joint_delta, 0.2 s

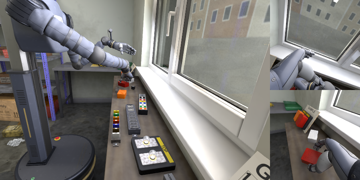R joints 54 -14 -82 44 75 -34 13, 496 271 45, -33 34 -88, 72 69 0, 59, tips 15 10 124, 24 84 125, 7 84 125, -10 40 66, -21 39 59. L joints 3 20 9 130 38 -63 57, 526 211 293, 45 -74 -50, -88 -46 -11, 96, tips 15 12 123, 21 -106 124, 4 -106 125, -13 -107 122, -28 -104 102. Torso joints 706. Camera 442 -927 376, 12 94 -32, 99 -11 5

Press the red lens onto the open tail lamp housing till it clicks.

R487486509463516509458493t500504500i500495500m500495500r500500500l500500500
